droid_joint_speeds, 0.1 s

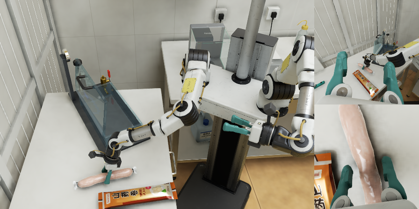R joints -24 104 -67 78 -61 -48 -27, 555 -356 25, 37 -14 -92, -66 -74 -15, 58. L joints 35 21 20 100 -107 -97 -144, 462 115 517, 3 -100 -7, -92 0 -38, 72. Torso joints 818. Camera 1132 260 1154, -65 -39 -66, -52 86 0

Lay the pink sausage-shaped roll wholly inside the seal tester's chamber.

[0.02, 0.01, 0.00, -0.05, -0.02, 0.01, 0.03, 0.51, 0.00, 0.00, 0.00, 0.00, 0.00, 0.00, 0.00, 0.00, 0.000]
